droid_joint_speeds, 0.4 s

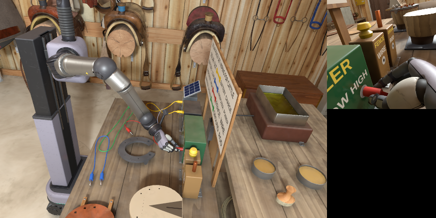R joints 111 29 12 88 31 55 38, 628 -352 63, 86 0 -50, 0 -100 0, 2, tips 10 30 104, 13 50 105, 6 38 53, -8 36 47. Torso joints 786. Base. Camera 564 -1122 759, -1 84 -54, 100 6 7

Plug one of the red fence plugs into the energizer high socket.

[-0.02, -0.01, 0.01, -0.05, 0.02, -0.03, -0.02, 1.00, 0.000, 0.000, 0.000, 0.000, 0.003, 0.004, 0.000, 0.000, 0.000, 0.000, 0.000, 0.000, 0.000, -0.001, 0.000, -0.002]
